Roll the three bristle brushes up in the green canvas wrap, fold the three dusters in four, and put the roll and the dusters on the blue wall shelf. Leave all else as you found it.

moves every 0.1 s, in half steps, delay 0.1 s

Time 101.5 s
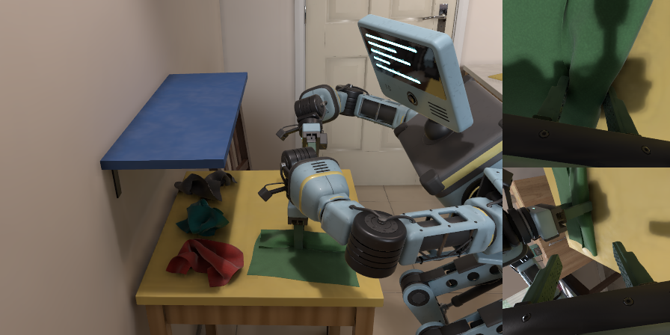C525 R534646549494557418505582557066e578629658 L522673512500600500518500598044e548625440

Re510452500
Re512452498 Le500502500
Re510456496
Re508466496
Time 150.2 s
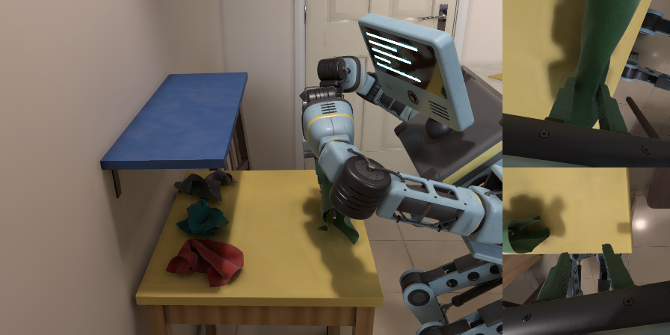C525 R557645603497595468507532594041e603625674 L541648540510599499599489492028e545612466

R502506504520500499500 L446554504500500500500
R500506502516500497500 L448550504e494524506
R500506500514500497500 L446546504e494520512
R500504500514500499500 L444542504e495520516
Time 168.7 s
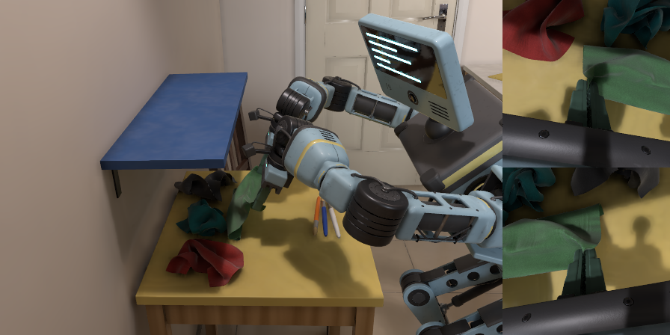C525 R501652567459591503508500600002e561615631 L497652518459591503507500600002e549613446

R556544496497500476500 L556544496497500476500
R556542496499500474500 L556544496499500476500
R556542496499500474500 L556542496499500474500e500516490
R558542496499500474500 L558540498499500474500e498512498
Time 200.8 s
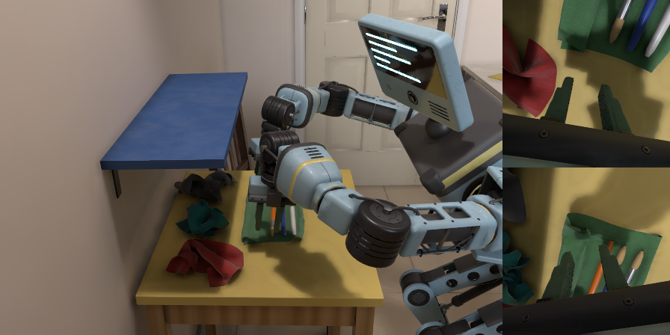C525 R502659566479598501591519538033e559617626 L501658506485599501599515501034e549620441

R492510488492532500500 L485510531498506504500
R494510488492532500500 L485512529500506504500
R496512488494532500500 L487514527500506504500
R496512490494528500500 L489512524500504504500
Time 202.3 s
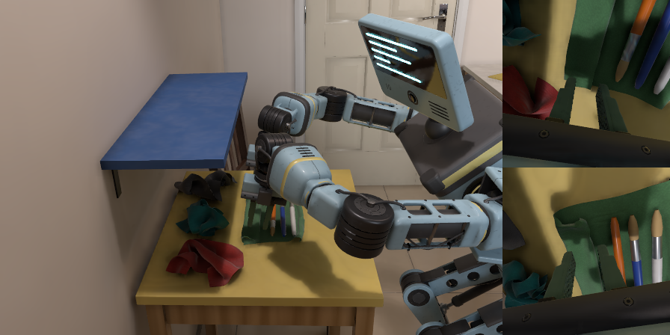C525 R499664561480598502598520493030e556620621 L496664518480598502598521493028e545622451

R500520502499500486500 L498520504499500486500
R498526502497500482500 L498526504499500482500
R498530502497500480500 L500528504499500480500
R500528502499500482500 L500528504497500482500
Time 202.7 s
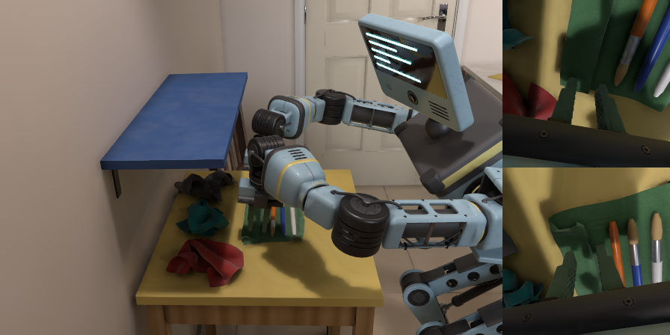C525 R499668562491600500599509492027e555623618 L496668519491600501599509492025e544625456

R500520502500500488500 L500520502499500486500
R502514500500500492497 L500514500500500492500
R500506500500500496497 L500506500500500496500
R500502500
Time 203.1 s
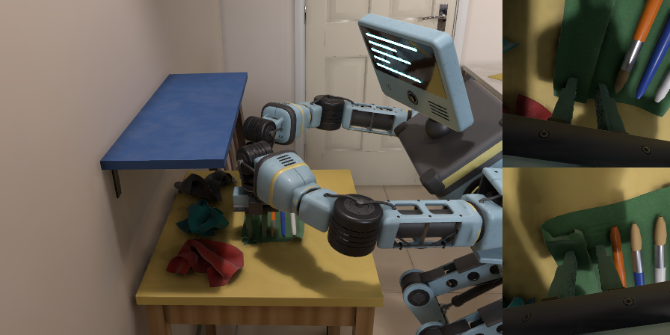C525 R499672562499600500600501492024e554625616 L496672519500600500600500492025e543627459

hold
hold
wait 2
R500502500 L500502500500500502500
R498504500500500504500 L500504500500500504500
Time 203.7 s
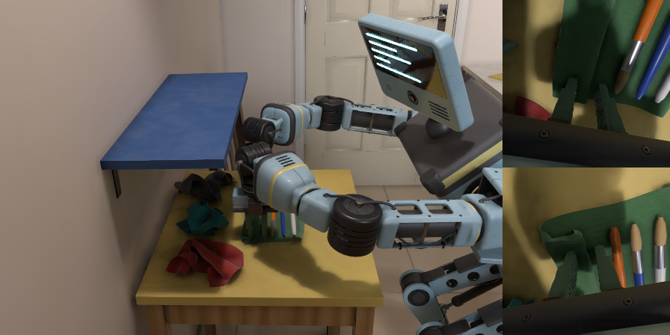C525 R499672562500600500600500492024e554625616 L496672519500600500600500492025e543627459

R498506500 L498508500500500504500
R500506500 L498506500
R500506500500500502500 L500504500
R500506500 L500504498
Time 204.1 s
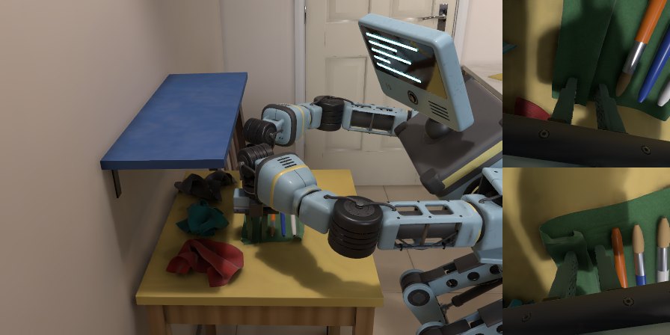C525 R499673562498600500600502492024e554626617 L496673519498600500600502492025e543628458

R498506500500500500495 L498504500500500500494
R496506500 L496506500
R494506500500500500494 L494504500500500500493
R494506500 L494504500
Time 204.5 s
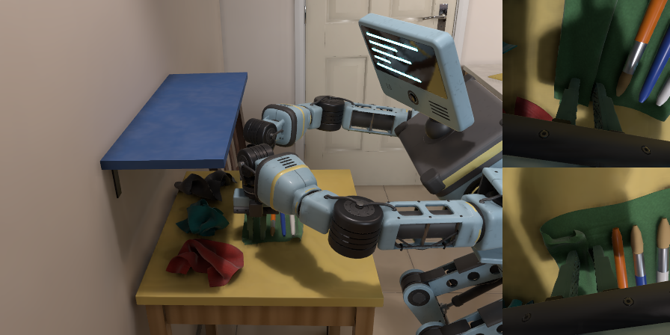C525 R499673562497600500600503492014e554626616 L495673519498600500600502492014e543628458

R494506500500500500496 L494504500500500500496
R494504500 L492506500
R492504500500500500497 L494504500500500500497
R492506500 L494504500
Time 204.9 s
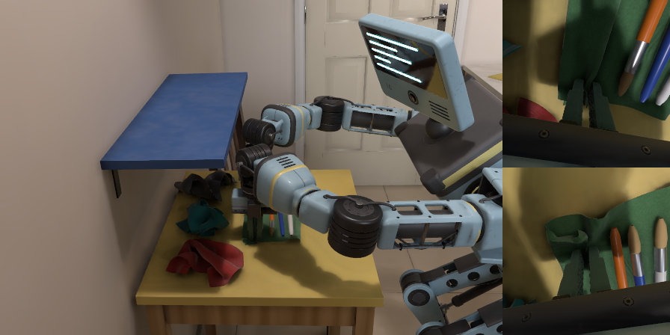C525 R498673562497600500600503492005e554626615 L494673519498600500600502492006e543628459

R492506502500500500497 L494504500500500500497
R494506502 L492504500
R494506502
hold
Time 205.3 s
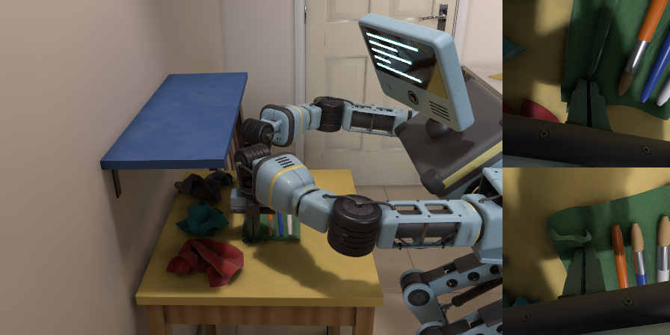C525 R496673562497600500600503492002e554626615 L493673520498600501600503492002e543628460

L498506498498500500497
R500506502502500498504
hold
L498506498500500500504
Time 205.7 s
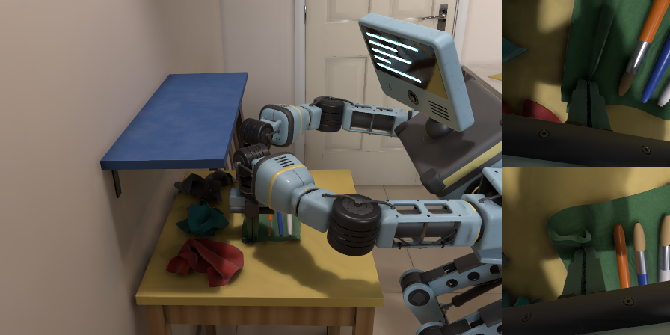C525 R496673562497600500600503492002e554626614 L493673520497600500600503492002e543628460

R500504502500500500500
hold
hold
hold
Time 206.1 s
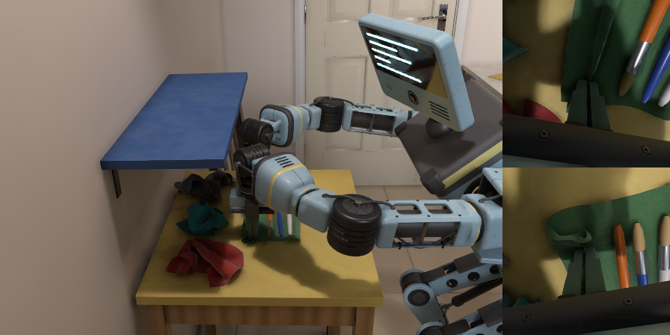C525 R496673562497600500600503492002e554626615 L493673520497600500600503492002e543628460

R500498504502500502500 L500498496500498502500
R500492504502500506500 L502490496500498506500
R504482502502500510500 L504480496500500510500
R506474502502500512500 L506472498498500512500
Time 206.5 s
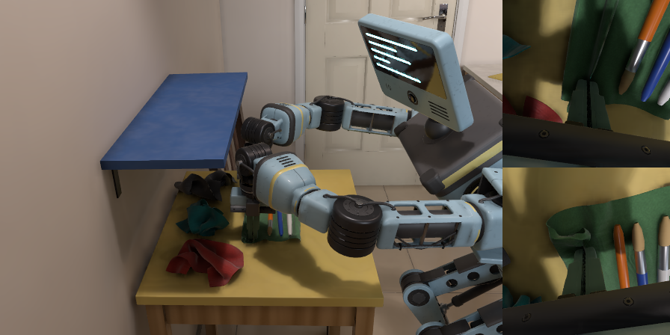C525 R496671563493600501599507492002e554625616 L493671519493600501599507493002e543627458

R510466502501500514500 L510466498501500516500
R514464499501500516500 L516466499501500516500
R518466499501500516500 L520468499501500514500
R522468497501500514500 L520468499500500512500
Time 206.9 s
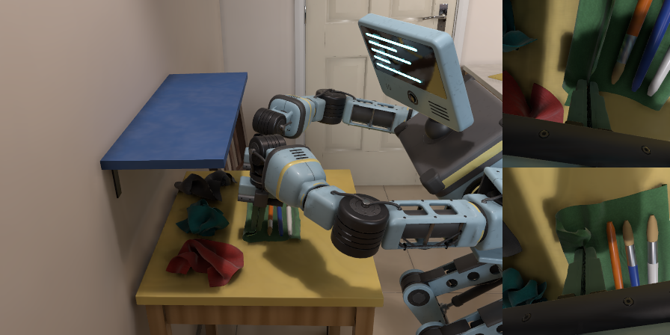C525 R499664562482598502598518493002e557621622 L496664519482598501598518493002e545623453

R522474499500500510500 L520474497500500510500
R520480499502500506500 L520482497500500506500
R516488499 L516488499500500504500
R512492500 L512492500
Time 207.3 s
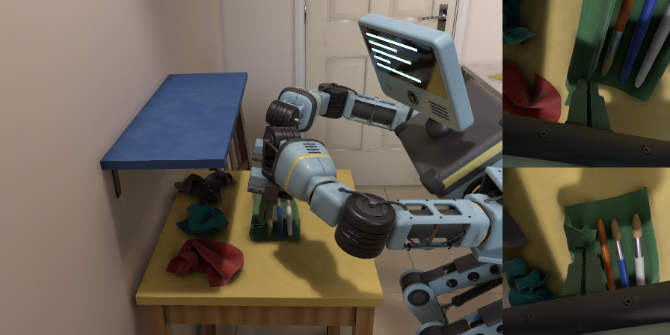C525 R504660562476597502597524493002e558618625 L500660519477597501597523493002e546621450

R506496500500500500500 L506496500
hold
hold
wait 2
R506498500 L506498500
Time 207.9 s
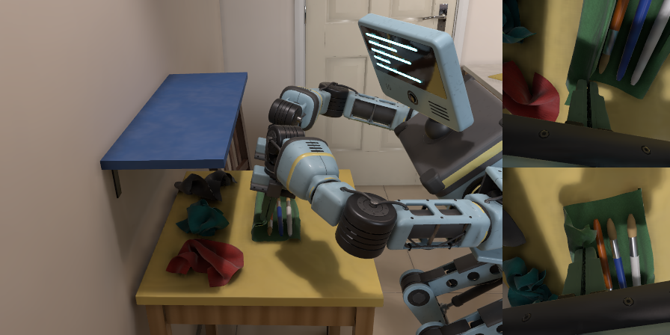C525 R504659562476597502597524493002e558618625 L501659519476597501597524493002e546621449

R514496499 L514494499
R522492499 L522492497e506486490
R528490497 L530492497e507488484
R534492497 L534494497
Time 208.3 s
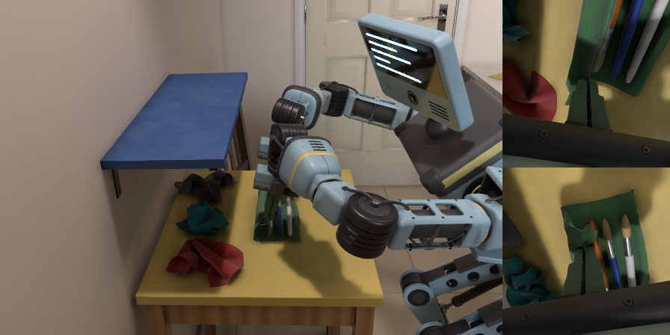C525 R508658562476597502597524493002e559617627 L505658518476597501597524493002e547619447

R538496496500500500500 L536496499
R540500498 L538498498500500500500
R540504498 L540504498
R538508496 L540510496
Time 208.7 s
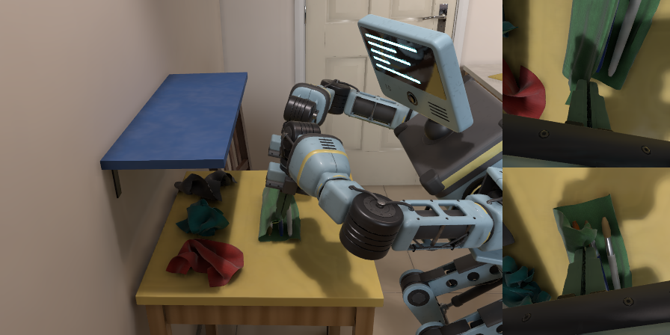C525 R516657561476597502597524493002e560616630 L512657518476597501597524493002e548619444

R538512496 L538512496
R536514497e507498514 L538512498
R536516499 L536514499
R536518497 L534518497
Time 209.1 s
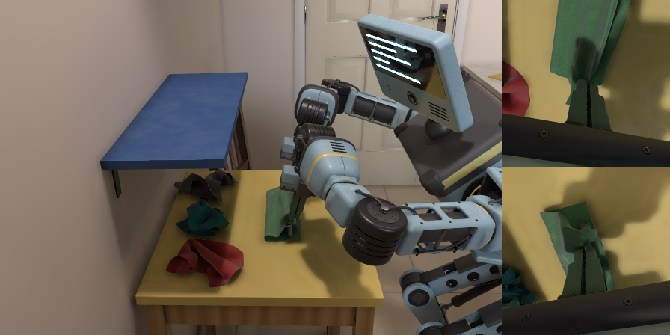C525 R523659561476597502597524493002e561617631 L520659517476597501597524493002e548620442

R534522497 L534522497
R532522497 L534522499
R530522499 L532522499
R528520499 L528522499
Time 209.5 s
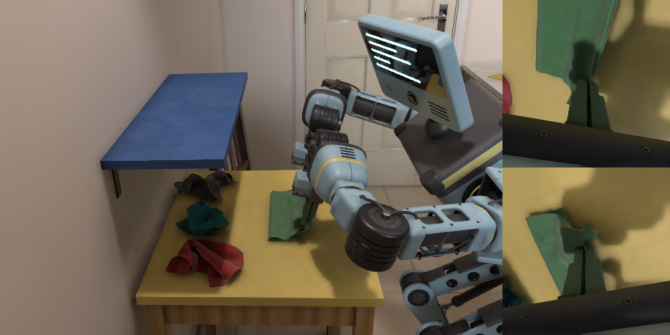C525 R531664560476597502597524493002e562618634 L528664517476597501597524493002e549623440

R524518499 L522520499e502504492
R516514497 L516514499e502500494
R510510500 L510508498e502500496
L506504500
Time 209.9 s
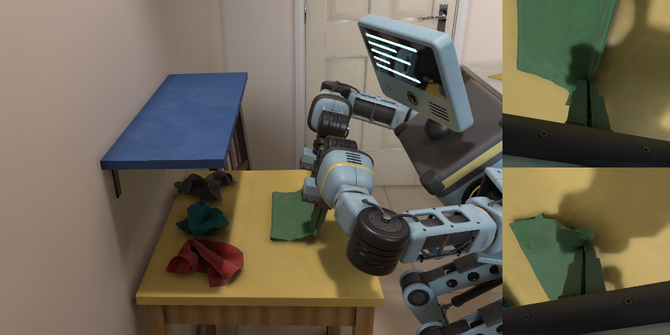C525 R535668560476597502597524493002e562620634 L532668516476597501597524493002e549623439

R502502500
hold
hold
hold
